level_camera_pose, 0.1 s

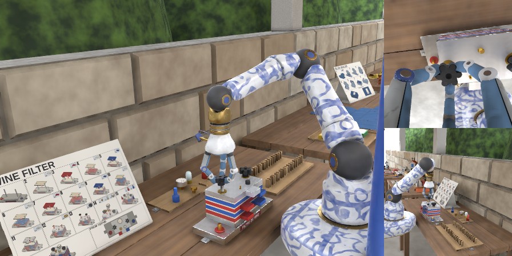R 64 463 1034, -1 100 1, 97 1 23, 26, tips 0 -21 145, 22 8 146, -14 12 143. Base. Camera 630, -1 28 96, 100 5 0
R516616509499600501597501523026t500500500i500500500m500500500 B500500500

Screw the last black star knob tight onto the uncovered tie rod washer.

R516619509499600501597501525012t500528484i462482472m529480476
